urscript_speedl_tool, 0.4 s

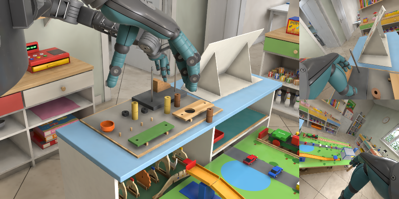R 2 197 470, 0 100 0, 100 0 7, 96, tips 15 -12 123, 21 106 124, 4 106 125, -13 107 122. L 74 550 1352, 23 97 -1, -12 2 -99, 58, tips 15 -11 124, 24 -83 126, 6 -83 125, -10 -40 66. Base. Camera 682, 0 44 90, 100 -1 0

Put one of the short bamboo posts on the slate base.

speedl(in_tool([0.000, 0.000, 0.000, 0.00, 0.00, 0.00]), a=5) # right
rq_move(0) # right
set_thumb([0.000, 0.000, 0.000]) # right
set_index([0.000, 0.000, 0.000]) # right
set_middle([0.000, 0.000, 0.000]) # right
set_ring([0.000, 0.000, 0.000]) # right
speedl(in_tool([0.045, 0.066, -0.026, 0.18, 0.22, -0.66]), a=5) # left
rq_move(102) # left
set_thumb([0.000, 0.000, 0.000]) # left
set_index([0.000, 0.000, 0.000]) # left
set_middle([0.000, 0.000, 0.000]) # left
set_ring([0.000, 0.000, 0.000]) # left
set_base([0.000, 0.000, 0.000])
